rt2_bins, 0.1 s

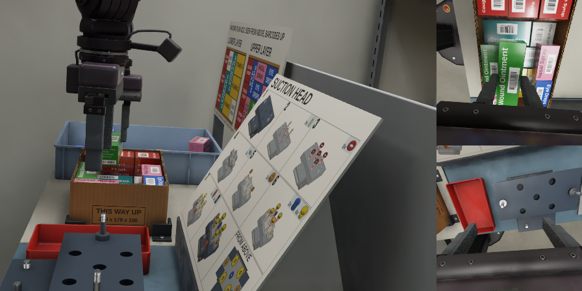R 408 -349 220, 0 0 -100, 0 -100 0, 110. L 391 10 165, 1 0 -100, 100 1 1, 39. Base. Camera 491 -1118 409, 10 97 -22, 99 -8 9

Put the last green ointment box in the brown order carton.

0 128 128 128 128 128 128 0 129 125 128 128 128 131 179 128 128 128
